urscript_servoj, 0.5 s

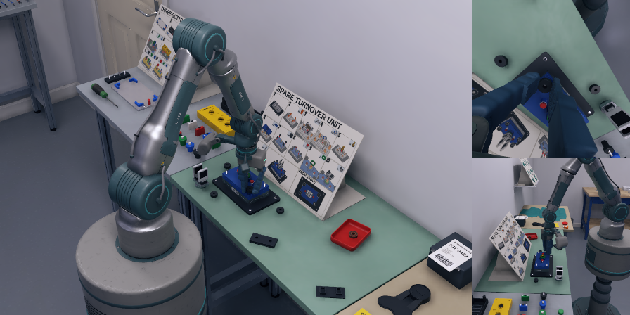R joints -3 32 125 0 23 -19, 460 20 928, -1 0 -100, -37 93 1, 22. Torso joints 260. Base. Camera -745 -1081 2218, 59 56 -58, 68 -74 -2
servoj([-0.0440, 0.5641, 2.1829, 0.0068, 0.4058, -0.3380])
rq_move(193)
set_torso([0.260])
set_base([0.000, 0.000, 0.0000])

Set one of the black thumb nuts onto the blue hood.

servoj([-0.0370, 0.5779, 2.1512, -0.0015, 0.4155, 0.8493])
rq_move(254)
